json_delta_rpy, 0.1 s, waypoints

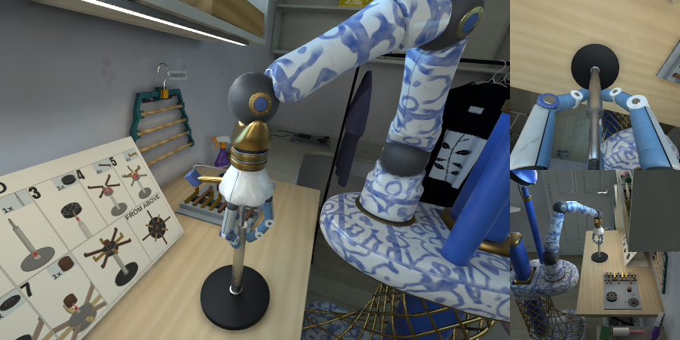R 382 339 1018, 0 -1 -100, -22 -98 1, 17, tips 0 -18 145, 14 9 146, -11 8 144. Base. Camera 278 676 1316, 24 -88 -41, -95 -30 9

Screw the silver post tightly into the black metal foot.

{"arm": {"position": {"x": -0.6, "y": 2.6, "z": 1.2}, "rotation": {"roll": 0.1, "pitch": 0.0, "yaw": 0.9}, "grip": 0.14, "thumb": {"thumb_x": 0.0, "thumb_y": -1.5, "thumb_z": 0.1}, "index": {"index_x": 1.4, "index_y": 0.4, "index_z": 0.3}, "middle": {"middle_x": -1.0, "middle_y": 0.3, "middle_z": 0.1}}, "base": {"forward": -0.1, "left": 0.0, "turn_left": 0.0}}
